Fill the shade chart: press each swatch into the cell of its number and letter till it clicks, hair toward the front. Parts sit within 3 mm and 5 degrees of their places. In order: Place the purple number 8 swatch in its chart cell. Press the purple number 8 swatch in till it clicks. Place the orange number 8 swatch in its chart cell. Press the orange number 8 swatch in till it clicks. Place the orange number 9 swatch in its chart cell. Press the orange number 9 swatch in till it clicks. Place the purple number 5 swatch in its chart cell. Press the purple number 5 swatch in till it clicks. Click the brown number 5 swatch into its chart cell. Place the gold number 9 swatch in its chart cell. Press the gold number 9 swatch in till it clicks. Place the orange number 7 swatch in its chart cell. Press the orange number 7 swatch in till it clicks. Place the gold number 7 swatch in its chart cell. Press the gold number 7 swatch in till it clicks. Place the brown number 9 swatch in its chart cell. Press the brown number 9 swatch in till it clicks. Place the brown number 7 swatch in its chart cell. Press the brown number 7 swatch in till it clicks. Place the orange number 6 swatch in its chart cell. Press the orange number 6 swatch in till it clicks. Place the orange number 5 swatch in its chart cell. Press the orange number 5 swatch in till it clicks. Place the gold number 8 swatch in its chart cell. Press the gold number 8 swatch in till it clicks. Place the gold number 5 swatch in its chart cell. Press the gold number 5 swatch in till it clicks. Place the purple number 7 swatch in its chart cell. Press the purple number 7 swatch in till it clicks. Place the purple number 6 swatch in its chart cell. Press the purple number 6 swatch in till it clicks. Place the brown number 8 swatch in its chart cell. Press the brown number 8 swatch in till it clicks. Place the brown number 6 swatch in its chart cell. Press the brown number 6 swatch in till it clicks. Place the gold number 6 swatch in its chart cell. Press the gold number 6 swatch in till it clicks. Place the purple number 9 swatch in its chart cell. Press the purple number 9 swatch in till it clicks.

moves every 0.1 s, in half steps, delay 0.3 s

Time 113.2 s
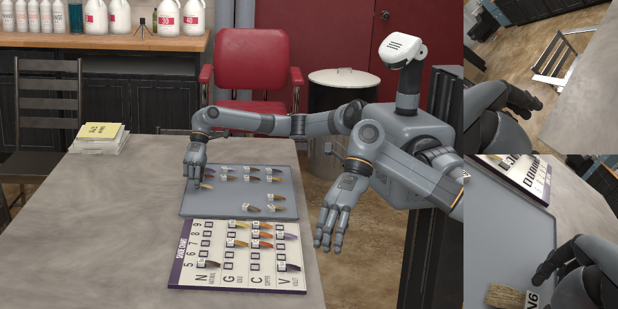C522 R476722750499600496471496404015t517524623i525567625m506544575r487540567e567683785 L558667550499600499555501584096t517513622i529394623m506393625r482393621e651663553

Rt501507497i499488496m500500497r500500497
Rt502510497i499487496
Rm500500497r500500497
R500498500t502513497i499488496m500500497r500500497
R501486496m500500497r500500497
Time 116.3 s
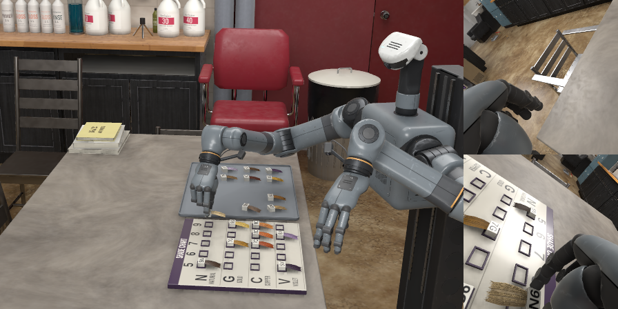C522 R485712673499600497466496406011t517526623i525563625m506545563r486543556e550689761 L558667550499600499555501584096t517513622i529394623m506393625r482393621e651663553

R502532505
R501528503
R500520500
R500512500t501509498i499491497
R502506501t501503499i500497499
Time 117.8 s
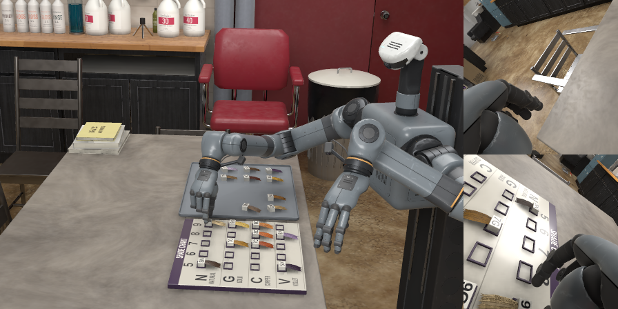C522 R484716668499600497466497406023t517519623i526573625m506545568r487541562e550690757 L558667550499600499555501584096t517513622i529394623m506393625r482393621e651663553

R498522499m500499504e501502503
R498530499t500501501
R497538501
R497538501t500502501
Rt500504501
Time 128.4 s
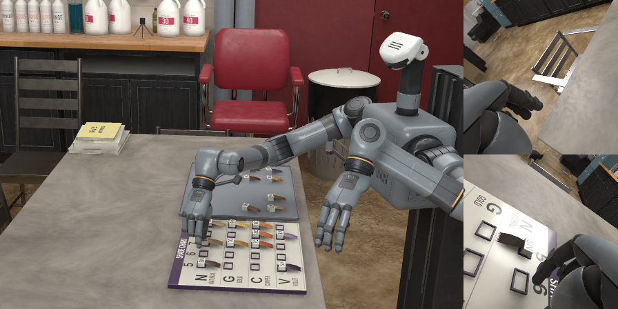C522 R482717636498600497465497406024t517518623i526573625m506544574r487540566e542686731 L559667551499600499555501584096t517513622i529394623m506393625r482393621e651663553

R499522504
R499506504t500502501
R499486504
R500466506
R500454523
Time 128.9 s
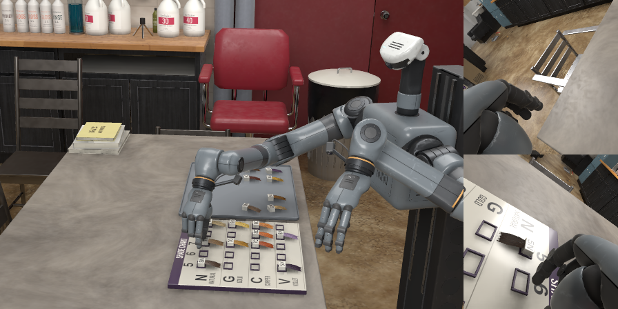C522 R482717636499600498466498406023t517519624i526573625m506544574r487540566e541686731 L558667550499600499555501584096t517513622i529394623m506393625r482393621e651663553

R499458546t500499500
R496470571
R494478589
R495484600501496498500
R496488602501492498500
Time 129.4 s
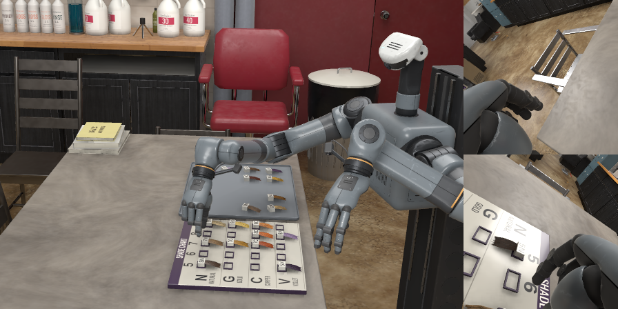C522 R481708643498600497465496406022t517520624i526573625m506544574r487540566e541684739 L558667550499600499555501584096t517513622i529394623m506393625r482393621e651663553

R495490604500492500500
R495492606500492500500
R495494606501490498500
R493494606501488498500
R493496606501486498500
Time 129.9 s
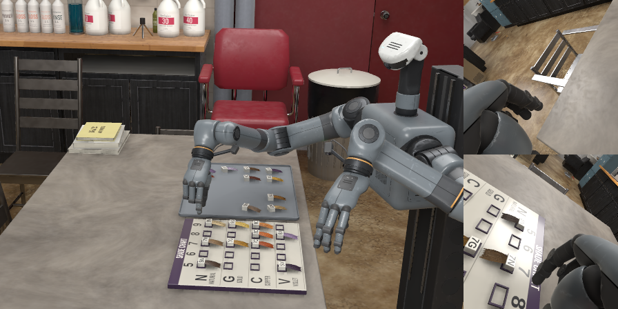C522 R480704674498600496471496404023t517519624i526573625m506544574r487540566e547685758 L558667550499600499555501584096t517513622i529394623m506393625r482393621e651663553

R493498606501486498500e523482548
R495498606500486500500
R495498606500484500500
R493502606501484498500
R493502606503484499500
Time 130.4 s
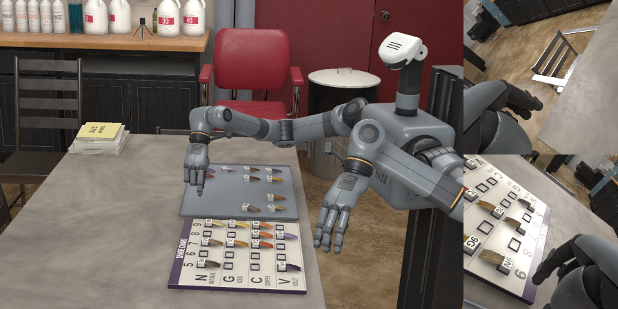C522 R479703703499600496483496402023t517519624i526573625m506544574r487540566e554681772 L558667550499600499555501584096t517513622i529394623m506393625r482393621e651662553

R493502606502486501500
R495502606500486500500
R495504606501484498500
R493504606503486499500
R493506604502488501500
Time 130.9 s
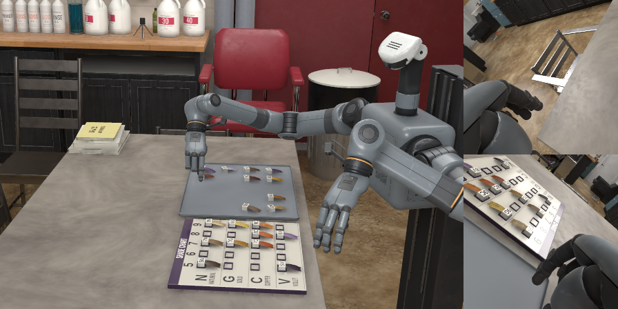C522 R478704732499600496498496400023t517519624i526573625m506544574r487540566e558677779 L558667550499600499555501584096t517513622i529394623m506393625r482393621e651663553

R493508604502488501500
R495508594502488501500
R495510581503490499500
R495512564503492499500
R497512545502494501500
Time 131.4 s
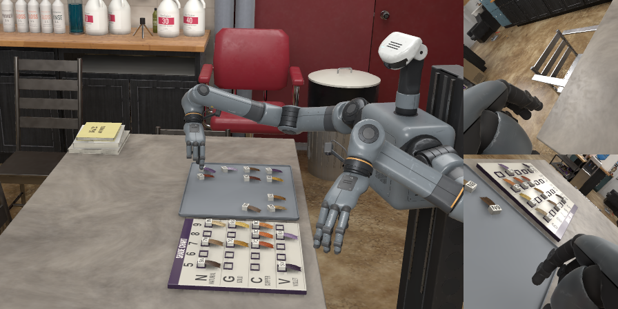C522 R477705757500600496509496401023t517519624i526573625m506544574r487540566e557672780 L558667550499600499555501584096t517513622i529394623m506393625r482393621e651663553

R499512527502496501500
R499510515
R498504506500498500500
R499500502
hold
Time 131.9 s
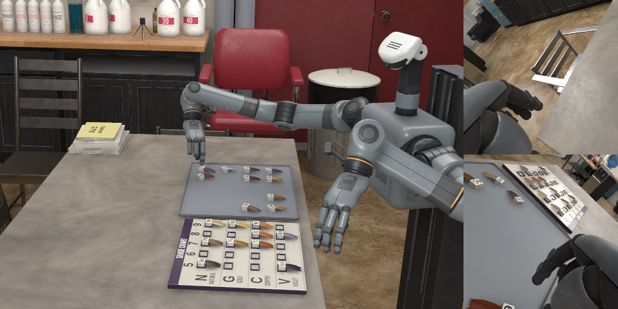C522 R476709771501600496516496401023t517519624i526573625m506544574r487540566e553669777 L558667550499600499555501584096t517513622i529394623m506393625r482393621e651663553

hold
R508522496502498501500
R513546492
R510552495500498500500
R503544499
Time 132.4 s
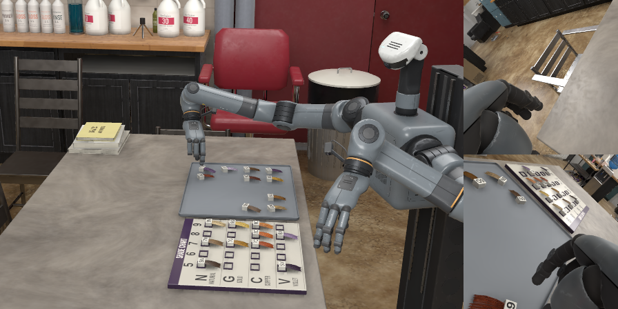C522 R477711771500600497517497401023t517519624i526573625m506544574r487540566e554670777 L558667550499600499555501584096t517513622i529394623m506393625r482393621e651662553

R500534500
R501524498t500505500i500496500
R500516500t500510500i499491500
R500512500t500513500i499487500
Rt500505499i499495499
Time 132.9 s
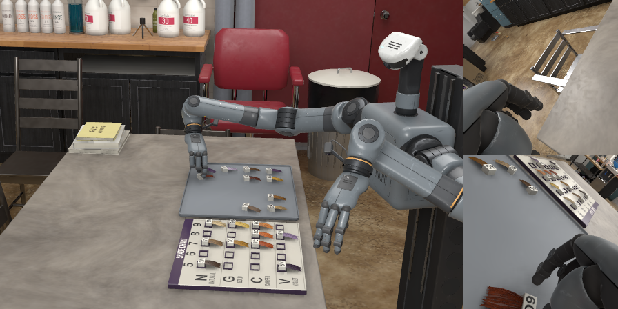C522 R478722770500600497518497402020t517521624i526571625m506544574r487540566e555675777 L558667550499600499555501584096t517513622i529394623m506393625r482393621e651663553

Rt501508497i500492497m500500498r500500498
Rt501513496i499489496m500500497r500500497
hold
Rt502512497m500500497r500500497
Rm500500497r500500497
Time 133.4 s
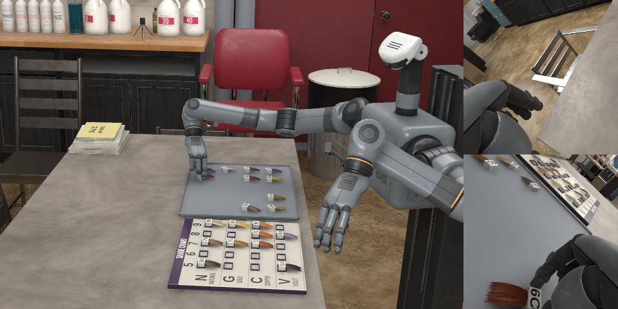C522 R478723770500600497518497402010t516528623i525565625m506544573r487540565e555675777 L558667550499600499555501584096t517513622i529394623m506393625r482393621e651663553

R500498500m500500497
R502486494m500500497r500500497e503492510
R505472487
R511462468i499488496m500500497r500501497
R517460445498502499500
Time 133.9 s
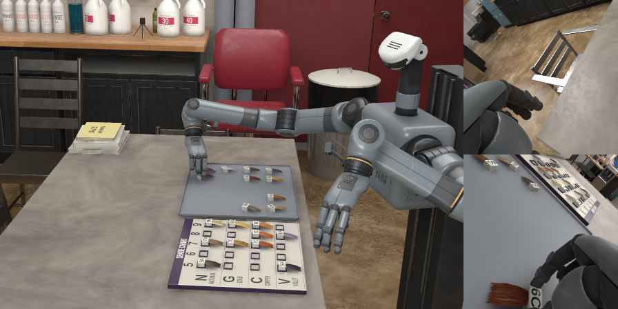C522 R478721769501600497518497402009t516529623i525565625m506544568r487540560e555675778 L558667550500600499555501584096t517513622i529394623m506393625r482393621e651663553

R523462423498504499500m500500497r500501498
R528468408499504497500
R531474400499506497500
R531480399500508500500t503511498m500501499r500501499
R531484399498508499500e514510507
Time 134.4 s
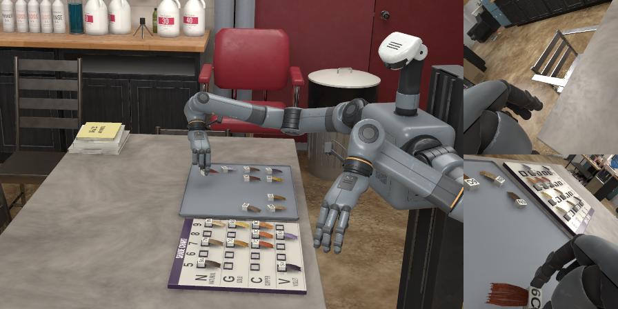C522 R483711751501600497515497401010t516528623i525565625m506544564r487541557e561677783 L558667550500600499555501584096t517513622i529394623m506393625r482393621e651663553

R531486399498508499500
R531488399498510499500
R531490399498512499500
R529492398498512499500
R529494398497512501500
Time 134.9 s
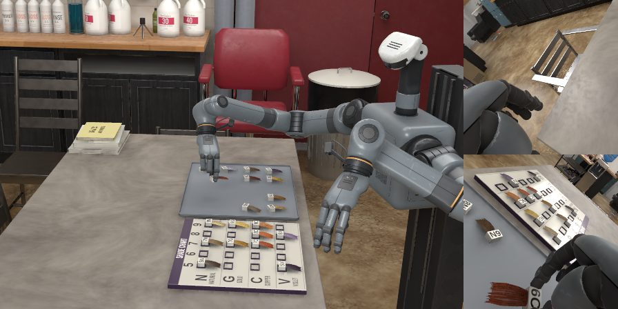C522 R491708726500600497507497400010t516528624i525564625m506545563r486542556e564680784 L558667550500600499555501584096t517513622i529394623m506393625r482393621e651662553

R531494399499512502500
R531496399500512500500
R531496399498514499500t503512497i499490497r500501500
R531498399498514499500
R531500399500514500500
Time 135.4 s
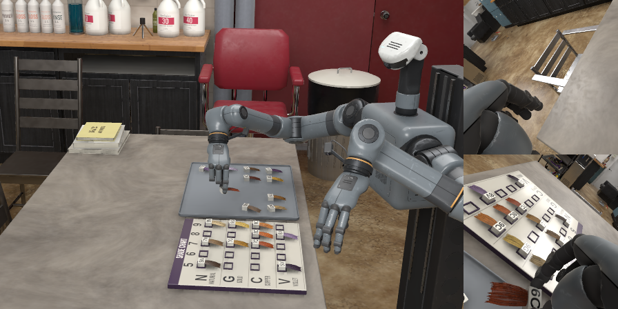C522 R499706698500600497495497400010t516528624i525564625m506545563r486542556e561684779 L558667550499600499555501584096t517513622i529394623m506393625r482393621e651662553

R531500399500512500500
R531502399497512501500
R531504400497512501500
R531504400500512500500
R531504399500512500500
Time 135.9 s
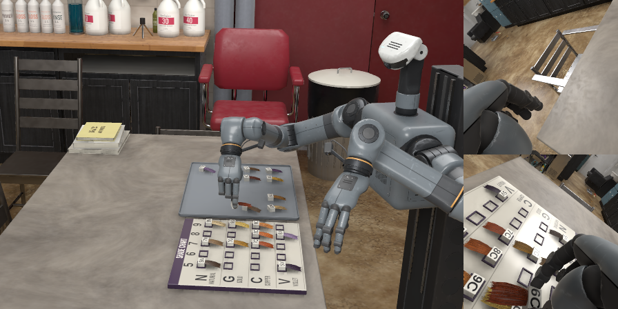C522 R506706670500600497483497402010t516528624i525565625m506545563r486543556e553688767 L558667550500600499555501584096t517513622i529394623m506393625r482393621e651662553

R531508399499512502500
R530510402499510502500
R527510412500508500500
R523512423500508500500
R517514440497506501500
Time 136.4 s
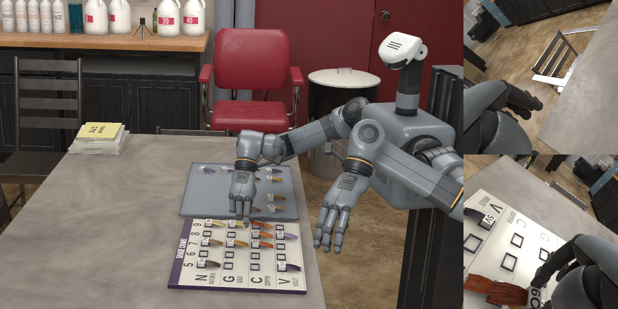C522 R515708639499600497471497404010t516528624i525565625m506545563r486543556e546691747 L558667550500600499555501584096t517513622i529394623m506393625r482393621e651662553

R513514456497504501500
R509512475499504502500
R505510487
R501508496
hold
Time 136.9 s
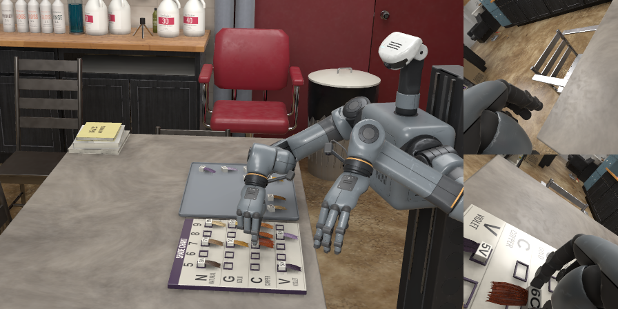C522 R519711627499600497467497406010t516528624i525565625m506545563r486543556e545692735 L558667550499600499555501584096t517513622i529394623m506393625r482393621e651662553

hold
R500498500
hold
hold
R499518502500504500500
R499534504500508500500
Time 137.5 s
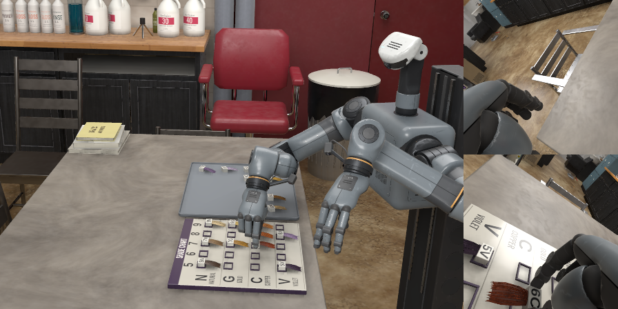C522 R519712626498600497466496406010t516528624i525565625m506545563r486543556e545692734 L558667550499600499555501584096t517513622i529394623m506393625r482393621e651663553

R499534504
R499526502
R500520500
R500512500t502509498i499492498
R500506500t501503499i500497499
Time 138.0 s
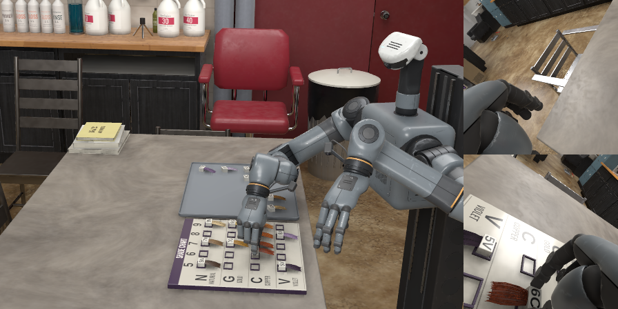C522 R519719627498600497463497407010t516528624i525565625m506545563r486543556e547695735 L558667550499600499555501584096t517513622i529394623m506393625r482393621e651663553

Rt500499500i500501500
R501502498t500499500i500502500
R500496500t500499500i500502500
R500482500t500498500i500503500
R499470496t500494500i500506500m500500502r500499502
R490478475t501493500i501506500m500499505r500499505
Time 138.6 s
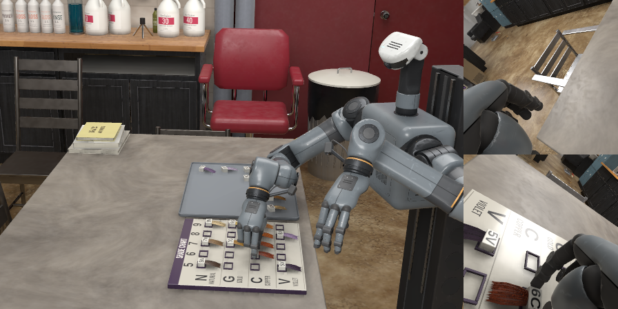C522 R519720627498600497463497407013t516526624i525566625m506545563r486543556e548696736 L558667550499600499555501584096t517513622i529394623m506393625r482393621e651663553

R481492457t501495500m500498507r500499505
R485504465m500499508r500499505
R493512483m500500506r500499505
R497516497498502499500r500499504
R499522502t500501500m500500502r500499503
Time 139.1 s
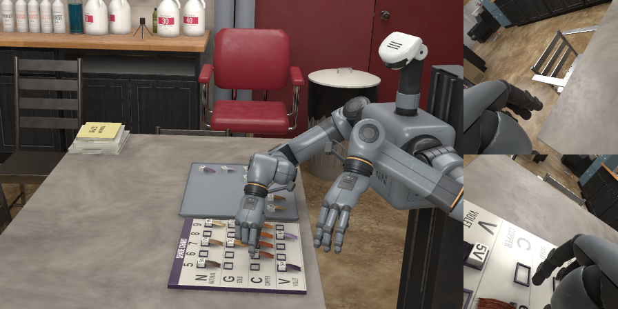C522 R516716620499600497463497407022t517519624i526573625m506543570r487542562e545693729 L558667550499600499555501584096t517513622i529394623m506393625r482393621e651663553

R497532501
R498538499t500501500m500500501
R497540501r500500501
R497538503500500500500t501502500
hold
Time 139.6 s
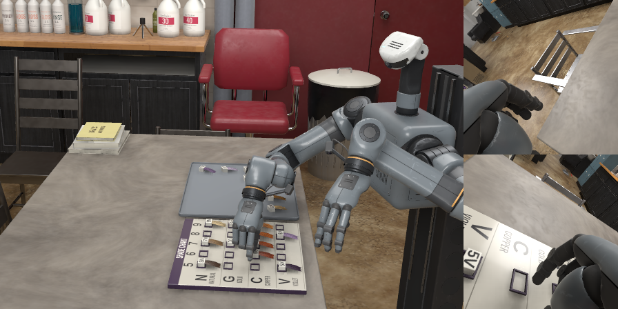C522 R516717619499600497463496407024t516518623i526573625m506543575r487540566e546693728 L559667551499600499555501584096t517513622i529394623m506393625r482393621e651662553

Rt502502501
R495534502t502503501
R497522503
R499506504
R499486502e495494509
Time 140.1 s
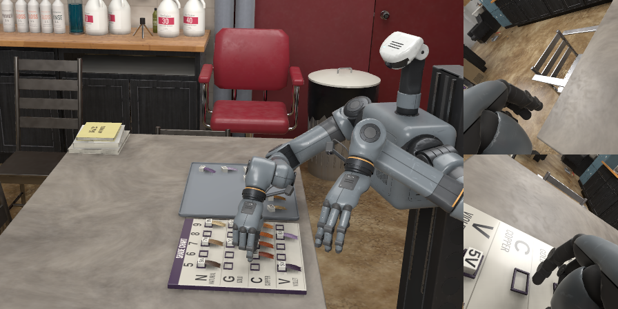C522 R516717619499600498463497407024t516518623i526573625m506544575r487540567e545693727 L559667551499600499555501584096t517513622i529394623m506393625r482393621e651663553

R499466504
R500454523t500499500
R502460549
R501470577t499498500
R499480593t499499500
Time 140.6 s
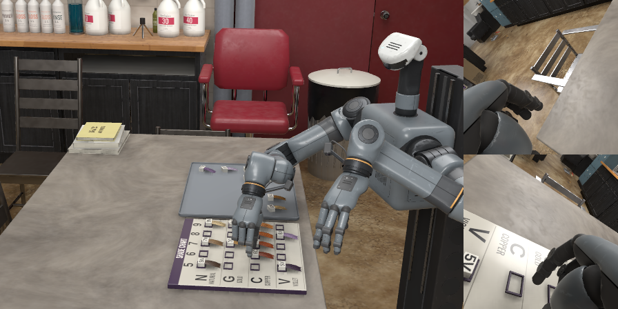C522 R516711621499600497463497407021t518521624i526573625m506544575r487540567e544691730 L558667550499600499555501584096t517513622i529394623m506393625r482393621e651663553

R500484602501498498500
R501486606501496498500
R500490608501496498500
R500494610501496498500
R500494610503494499500
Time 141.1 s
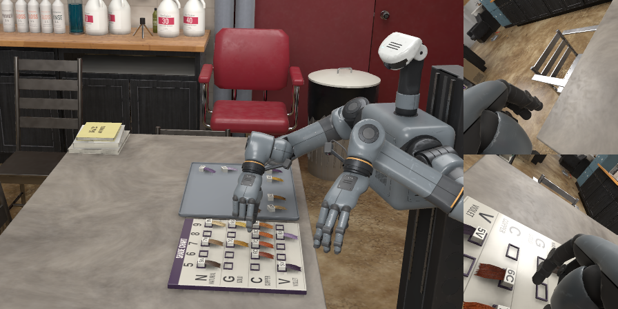C522 R516705649498600496464496407022t517520624i526573625m506544575r487540567e548691751 L558667550499600499555501584096t517513622i529394623m506393625r482393621e651663553

R500494610503494499500
R500496608500494500500
R500498608500492500500
R500498610501492498500
R498498609501494498500e567482562
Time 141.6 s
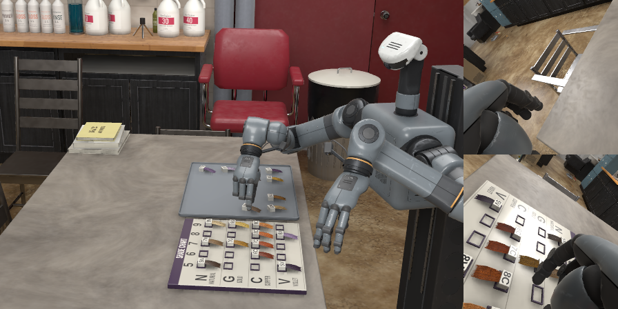C522 R516703676498600496468496405022t517520624i526573625m506544575r487540567e561689776 L558667550499600500555501584096t517513622i529394623m506393625r482393621e651663553

R498500609501492498500e568486553
R498502609501492498500e566486546
R498502609502492501500e566488540
R500502610502492501500e558494527
R498502609501492498500
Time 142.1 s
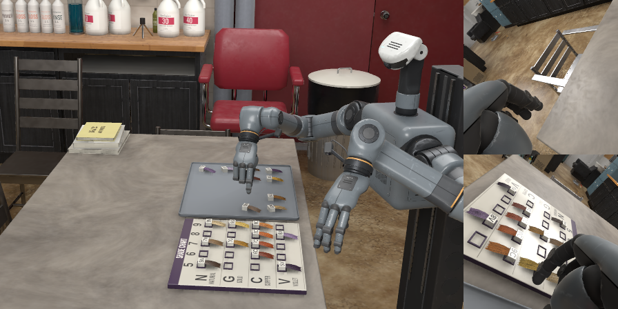C522 R517703708499600496476496403022t517520624i526573625m506544575r487540567e579684792 L558667550499600500555501584096t517513622i529394623m506393625r482393621e651663553

R498504609501494498500
R497504611501494498500
R497506611500492500500
R497508611502494501500
R498510609503494499500
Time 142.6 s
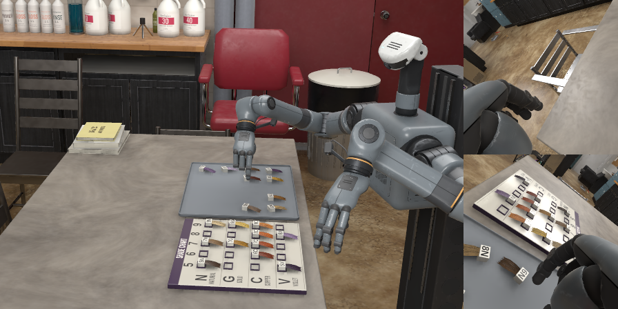C522 R517704738499600496483496402022t517520624i526573625m506544575r487540567e594684798 L558667550499600499555501584096t517513622i529394623m506393625r482393621e651663553

R499510599501494498500
R498510586
R500512568500498500500
R499512551502496501500
R500512532
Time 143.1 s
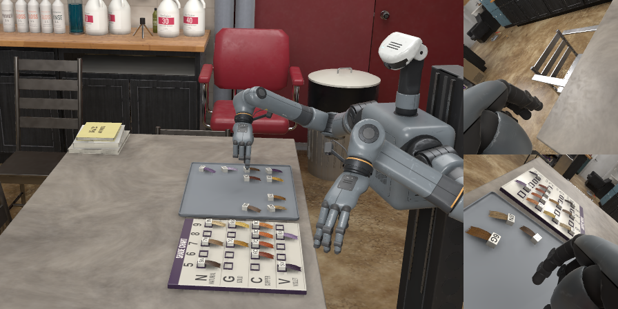C522 R517707764499600496487496401022t517520624i526573625m506544575r487540567e600685799 L558667550499600499555501584096t517513622i529394623m506393625r482393621e651663553

R499510516
R500508506
hold
R500500500
hold
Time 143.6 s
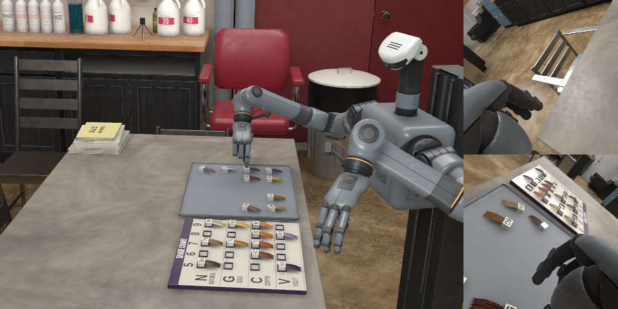C522 R517709770499600496489496401022t517520624i526573625m506544575r487540567e601685799 L558667550499600499555501584096t517513622i529394623m506393625r482393621e651663553

R500502500
R504522499
R506542500500502500500
R504548499
R502542501
R500534500
R500526500t500503500i500498500
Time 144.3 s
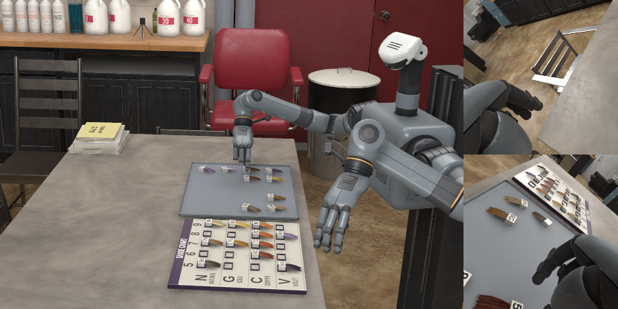C522 R518715770499600497488497401022t517520624i526573625m506544575r487540567e603688798 L558667550499600499555501584096t517513622i529394623m506393625r482393621e651663553

R501518498t500509500i499493500
R500510500t500512500i499489500
R500504500t500511500i499489500
Rt500502499i500498499
Rt501505498i500495498m500500498r500500498
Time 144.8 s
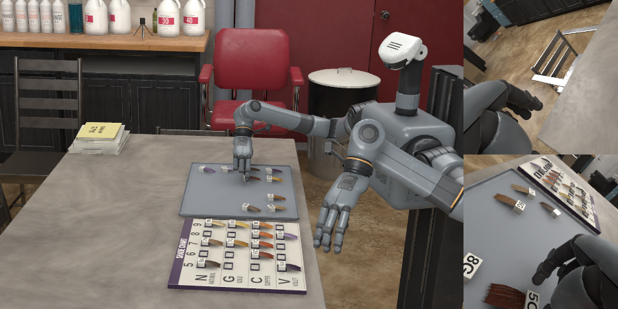C522 R518723770499600497488497401016t517525624i526569625m506544575r487540567e604690797 L558667550499600499555501584096t517513622i529394623m506393625r482393621e651663553

Rt502510497i500491497m500500497r500500497
hold
Rt501511497i499489497m500500497r500500497
R500496500t501512497m500500497r500500497
R500486494m500500497e498488506
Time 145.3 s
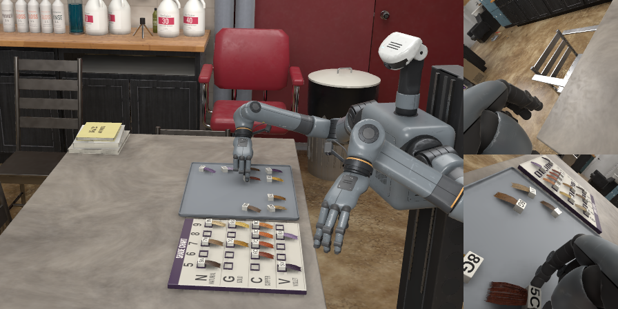C522 R518723770499600497488497401010t516528623i525565625m506544572r487540564e604690797 L558667550499600499555501584096t517513622i529394623m506393625r482393621e651663553

R500472483t503511498m500500497r500500497
R501462462
R502458439i499489497m500500497r500500497
R502462414
R501468399498502499500t502511497m500500497r500501498
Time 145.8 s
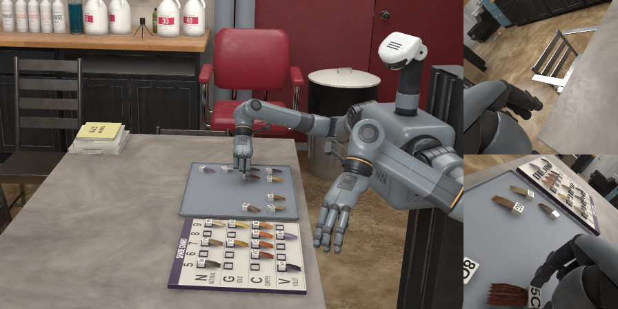C522 R518719767499600497488497401009t516529623i525565625m506544568r487540561e603688798 L558667551499600499555501584096t517513622i529394623m506393625r482393621e651663553

R502474392498504499500
R503478389498504499500
R503482389498504499500m500501499r500501499
R501486388500504500500
R501488388500504500500
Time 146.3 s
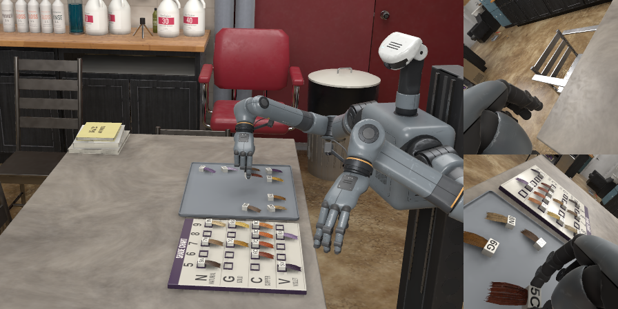C522 R518710742499600497486497401009t516529623i525566625m506544565r487541558e597687797 L558667550499600499555501584096t517513622i529394623m506393625r482393621e651663553

R501490388497506501500
R501492388497506501500
R502494386498506499500
R502494386498506499500
R501496388499506502500
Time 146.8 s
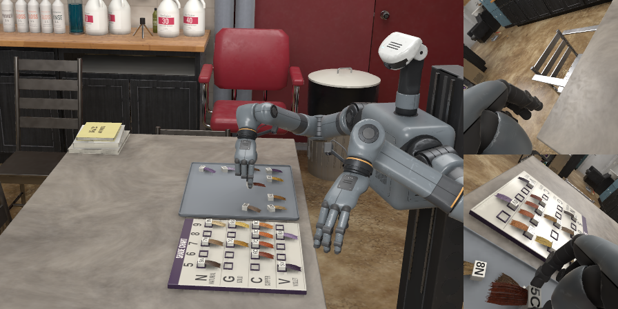C522 R518706708500600497482497402010t516529623i525566625m506545564r487542557e581686792 L558667550499600499555501584096t517513622i529394623m506393625r482393621e651663553

R501498388499506502500
R500498386497506501500
R500500386497506501500
R500502386499506502500
R499502387499506502500
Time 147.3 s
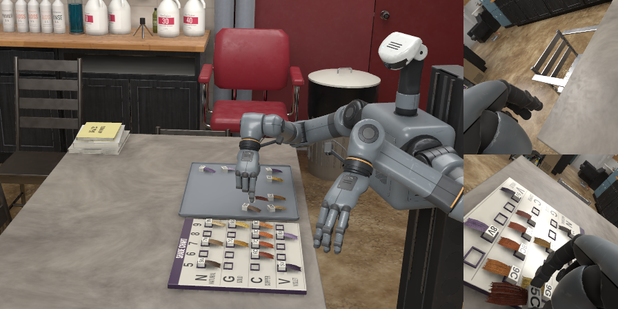C522 R518705681500600497477497403010t516529623i525566625m506545564r487542557e562689776 L558667550499600499555501584096t517513622i529394623m506393625r482393621e651663553

R499502387499506502500
R500504386499506502500
R500506386
R499508387499504502500
R500510390499506502500
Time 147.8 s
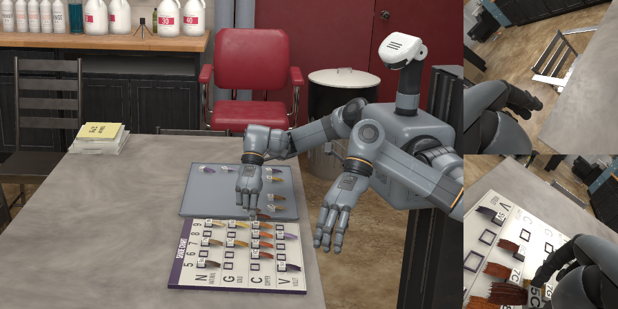C522 R518706647499600497471497404010t516529623i525566625m506545564r487542557e548691752 L558667550500600499555501584096t517513622i529394623m506393625r482393621e651663553

R501512399
R499514411497504501500
R498514432
R498516451
R498514470500502500500t504511497r500501500
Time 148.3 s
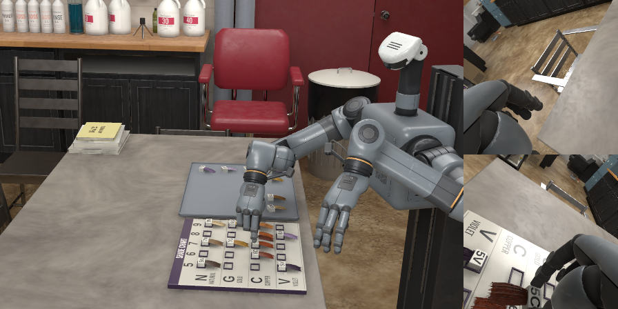C522 R518708619499600497467497406010t516529623i525566625m506545564r487542557e543689727 L558667550499600499555501584096t517513622i529394623m506393625r482393621e651663553

R500512483
hold
hold
R500500500
hold
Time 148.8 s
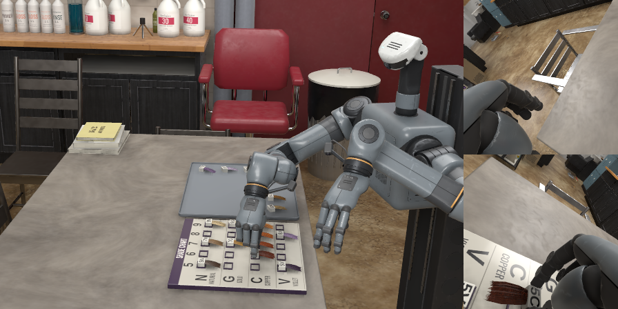C522 R517711611499600497466497406010t517529623i525566625m506545564r486543557e544689720 L558667550499600499555501584096t517513622i529394623m506393625r482393621e651663553

R500504500
R502518505500504500500
R503534510500506500500t501511497
R501536509
R499528504500502500500
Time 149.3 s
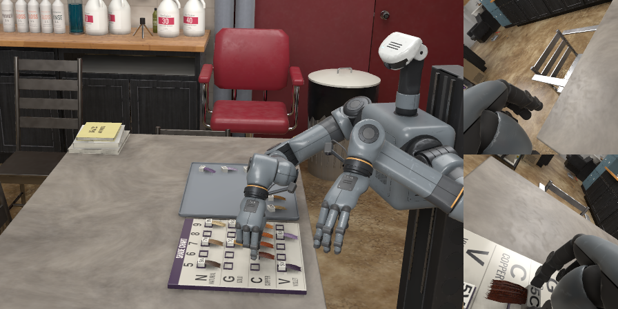C522 R518713611499600497465497406010t518529623i525566625m506545564r486543557e544690720 L558667550499600499555501584096t517513622i529394623m506393625r482393621e651663553

R500520500
R500512500t501508498i499491497
R500506500t501503499i500497499
R500504500t501500500i500501500
R500500500t500499500i500502500
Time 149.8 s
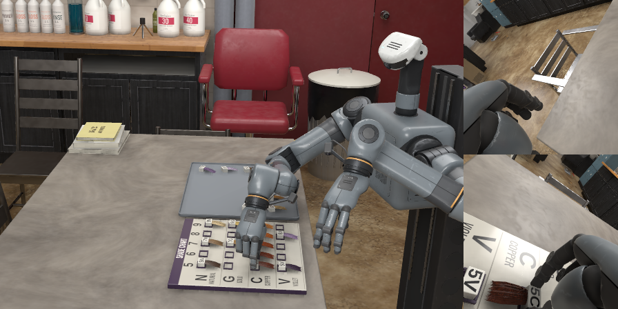C522 R518720612499600497463497407010t516529623i525565625m506545564r486543557e546693722 L558667550499600499555501584096t517513622i529394623m506393625r482393621e651663553

R500494500t500498500i500502500
R500480500t500498500i500502500
R499470496t500493500i500505500m500500502r500499501
R490478475m500499505r500499505
R482494455m500500506r500497507
